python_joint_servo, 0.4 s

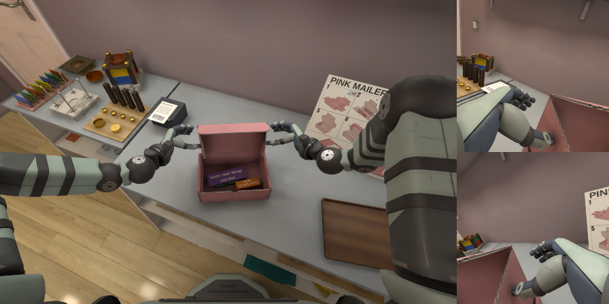R joints 112 9 -14 102 -65 37 15, 572 -139 184, 29 86 -42, 95 -32 -1, 61, tips 11 4 105, 18 74 105, 4 79 105, -11 80 102. L joints 99 47 38 114 -28 35 -16, 556 109 187, 37 -83 -42, -91 -41 -1, 63, tips 12 -2 104, 18 -77 105, 4 -78 105, -10 -79 102. Torso joints 766. Base. Head 0 54. Camera 128 0 709, 58 0 -81, 0 -100 0
right.servo_j([1.956, 0.165, -0.251, 1.786, -1.136, 0.654, 0.267])
right.gripper.move(0.061)
right.move_thumb(0.011, 0.004, 0.105)
right.move_index(0.018, 0.074, 0.105)
right.move_middle(0.004, 0.079, 0.105)
right.move_ring(-0.011, 0.080, 0.102)
left.servo_j([1.726, 0.824, 0.668, 1.985, -0.496, 0.605, -0.280])
left.gripper.move(0.063)
left.move_thumb(0.012, -0.002, 0.104)
left.move_index(0.018, -0.077, 0.105)
left.move_middle(0.004, -0.078, 0.105)
left.move_ring(-0.010, -0.079, 0.102)
torso.move(0.766)
base.move(0.000, 0.000, 0.000)
head.move(0.000, 0.949)

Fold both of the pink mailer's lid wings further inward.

right.servo_j([1.882, 0.209, -0.256, 1.551, -1.235, 0.343, 0.245])
right.gripper.move(0.050)
right.move_thumb(0.012, 0.007, 0.105)
right.move_index(0.018, 0.066, 0.105)
right.move_middle(0.004, 0.071, 0.105)
right.move_ring(-0.011, 0.073, 0.102)
left.servo_j([1.766, 0.799, 0.633, 1.838, -0.466, 0.219, -0.269])
left.gripper.move(0.047)
left.move_thumb(0.013, -0.012, 0.104)
left.move_index(0.018, -0.070, 0.105)
left.move_middle(0.004, -0.070, 0.105)
left.move_ring(-0.010, -0.072, 0.102)
base.move(0.000, 0.000, 0.001)
